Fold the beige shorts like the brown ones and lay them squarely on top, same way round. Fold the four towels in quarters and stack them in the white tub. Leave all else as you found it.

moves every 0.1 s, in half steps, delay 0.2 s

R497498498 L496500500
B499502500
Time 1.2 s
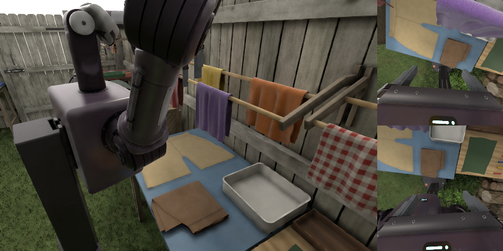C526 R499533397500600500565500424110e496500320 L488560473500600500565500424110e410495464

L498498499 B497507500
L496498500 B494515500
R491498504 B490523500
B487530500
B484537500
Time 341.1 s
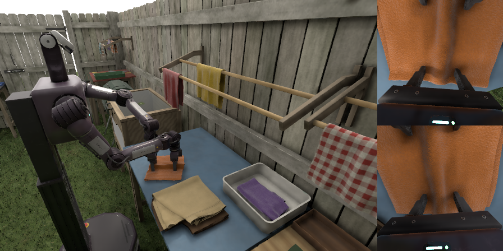C526 R479704509501600500502500600064e407647453 L444704510501600500498500400070e397602555

hold
L496502502500500500497
hold
hold
R497504498500500500505 L497504501502500501497
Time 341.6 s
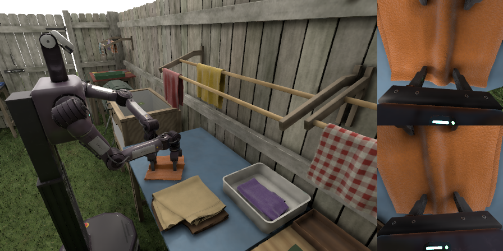C526 R479704509501600500502500600064e407647453 L444704510501600500498500400063e397602556

hold
hold
R497504498499500502500
hold
hold
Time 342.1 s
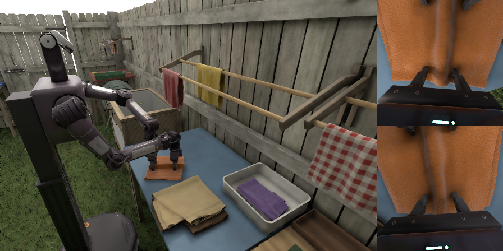C526 R479704509501600500502500600060e407647453 L445704510500600501498501400060e397602555

R497504498500500500505 L496502500500500500495
hold
hold
hold
hold
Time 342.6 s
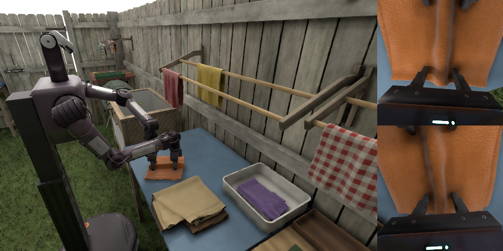C526 R479704509501600500502500600055e407647453 L444704510501600501498501400056e397602555

hold
R498504499499500502495 L496504502499500502495
hold
L497504501500500500497
hold
hold
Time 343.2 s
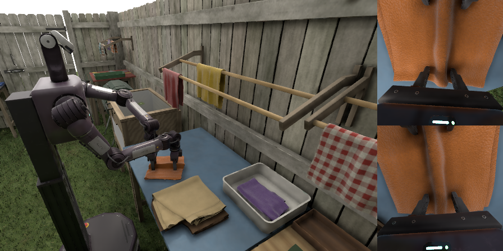C526 R479704509500600500502500600055e408647453 L444704510500600500498500400048e397602555

hold
R497504498500500500495 L497502501500500500497
hold
R497504498498500499497
hold
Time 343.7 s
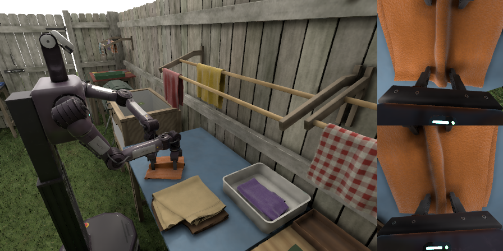C526 R479704509500600500502500600046e407647453 L444704509500600500498500400045e397602555

R497504498500500500500
R497504498500500500497 L496504502500498500495
hold
L497502501500500500497
R497504501499500502495 L497502501500500500495
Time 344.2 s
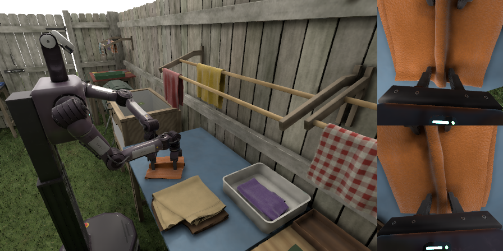C526 R479704509501600500502500600040e407647453 L444704510501600500499500400041e397602556

hold
R497504498500500500497 L497504501500500500497
hold
hold
R498504499500500500497 L496502502502500501496
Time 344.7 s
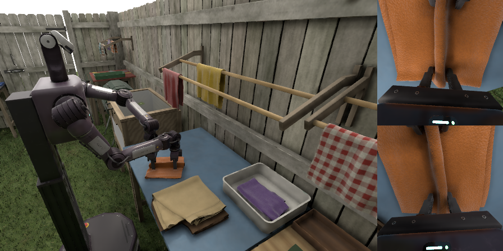C526 R479704509500600500502500600033e407647453 L444704510501600500499500400034e397602556

hold
L497504501
hold
R497504498500500500495 L497504501500500500495
hold
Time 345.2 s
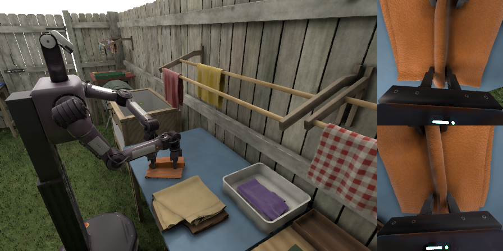C526 R479704509501600500502500600030e407647453 L444704510500600501499501400030e397602555

R497504498499500502497
hold
R498504499500500500496 L496504502500500500495
hold
L497504501500500500497
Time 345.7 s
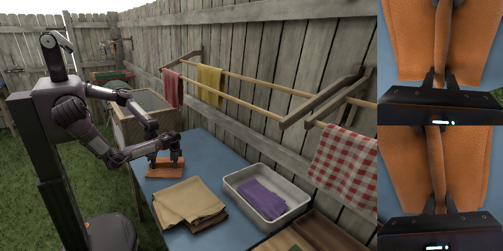C526 R479704509500600500502500600021e407647453 L445704510500600501499501400022e397602555

hold
R497504498499500502495 L496504500499500502495
hold
R498506499498498499497
hold
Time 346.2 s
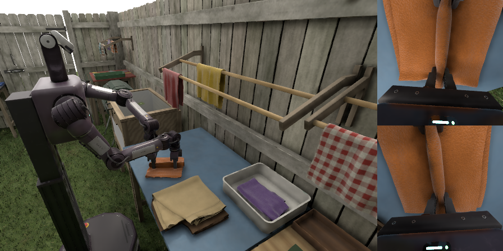C526 R479704509500600500502500600018e407647453 L445704510500600500498500400017e397602555

R497504498500500500495 L496504502500500500495
hold
R498506499500500500495 L496504502500500500495
hold
hold
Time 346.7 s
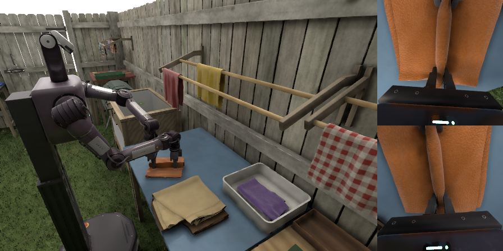C526 R479704509501600500501500600014e407647453 L445704509501600500498500400013e397602556

hold
R497506498499500502496 L496504502502500501496
R497506498499500502504
L496504502500500500504
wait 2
R497494498 L496492502
